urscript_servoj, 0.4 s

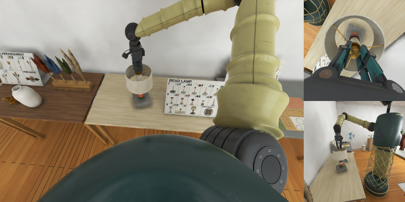R joints 122 47 44 107 106 64 -31, 719 -280 369, 0 0 -100, 98 -19 0, 25. Torso joints 819. Base. Head -30 55. Camera 113 -37 917, 50 -29 -82, -50 -87 0
servoj([2.1260, 0.8121, 0.7656, 1.8742, 1.8462, 1.1161, -0.5342])
rq_move(198)
set_torso([0.819])
set_base([0.000, 0.000, 0.0000])
set_head([-0.5231, 0.9583])

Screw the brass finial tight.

servoj([2.1785, 0.7709, 0.6830, 1.8764, 1.8940, 1.0655, 0.2773])
rq_move(221)
set_base([0.000, 0.000, 0.0005])
set_head([-0.5205, 0.9571])
